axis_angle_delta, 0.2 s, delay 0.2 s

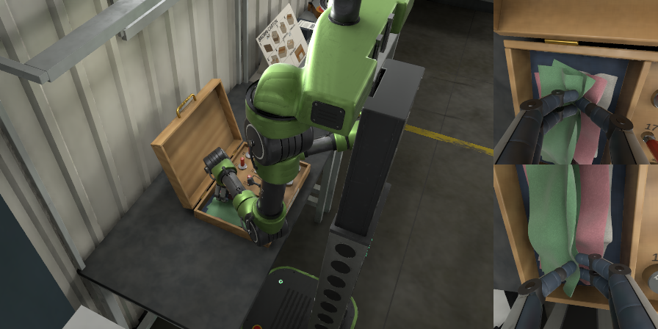R 214 -30 47, 5 21 -98, 2 -98 -21, 0, tips 0 -7 144, 12 8 145, -12 7 144. L 379 -29 46, 0 17 -99, 0 -99 -17, 0, tips 0 8 144, 12 -5 142, -12 -4 142. Base. Camera -175 890 1357, 31 -62 -73, -90 -44 0

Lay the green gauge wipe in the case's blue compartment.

right position: 0.0 0.0 0.0; rotation: -0.92 0.05 0.40 0.1; gripper: 1.4; thumb: 0.0 -0.5 0.2; index: 0.0 1.2 0.1; middle: 0.0 1.3 0.2
left position: 0.1 0.0 0.1; thumb: 0.0 -1.0 -0.5; index: 0.0 1.0 -0.6; middle: 0.0 1.0 -0.6
base: 0.0 0.0 0.0
